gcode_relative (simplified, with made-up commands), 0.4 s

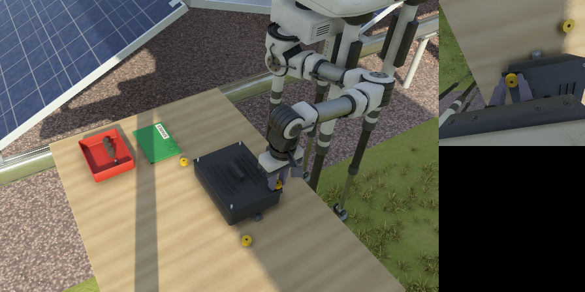R 546 386 85, 0 0 -100, 100 1 0, 24. Base. Camera 1036 902 914, -36 -61 -70, -86 51 0

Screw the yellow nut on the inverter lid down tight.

G91 G1 X-0.6 Y-0.1 Z-0.1 A0.4 B-0.3 C-49.3 S39.2
